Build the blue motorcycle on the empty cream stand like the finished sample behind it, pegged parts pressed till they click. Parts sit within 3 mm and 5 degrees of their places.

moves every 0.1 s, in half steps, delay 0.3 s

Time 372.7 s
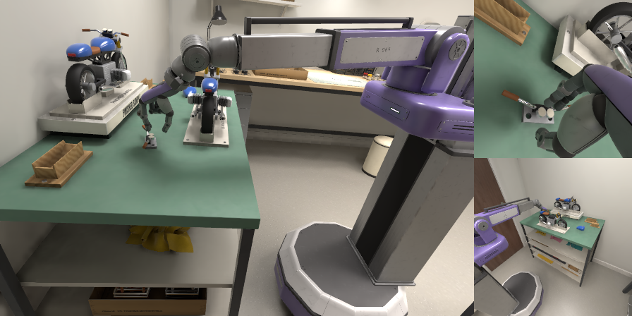C528 R453568416504600504401503513032t515525622i524569623m506576623r492531578l482532570e504514420

R501504514496466502500
R501506514496472500500m500498500
R500506510498480500500
hold
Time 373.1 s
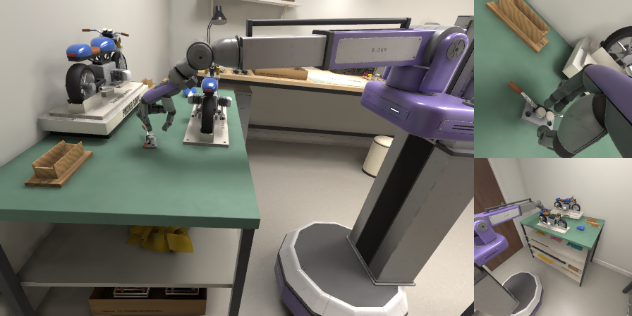C528 R453569418500600502401500485026t515528621i523568623m506572623r491531577l482532569e505516430

hold
hold
R492486500508498494500t500497500i500503500m500503500
R482472501516498489500
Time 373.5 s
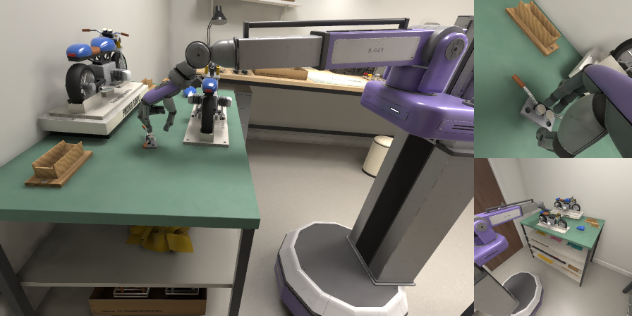C528 R453570420499600500404499470030t515525622i524570623m506570623r491531578l481532570e503517435

R474464499523496487500i500502500
R474462497525496487500
R478466497522496489500
R486474499514498493500
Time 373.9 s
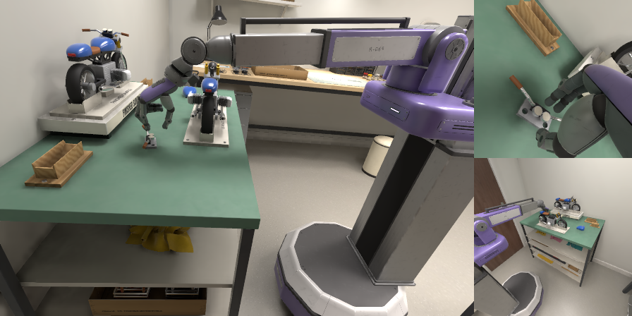C528 R451568420503600505405504470034t515524622i524572623m506572623r491531578l481532570e500514433

R494486502508498496500
hold
hold
hold
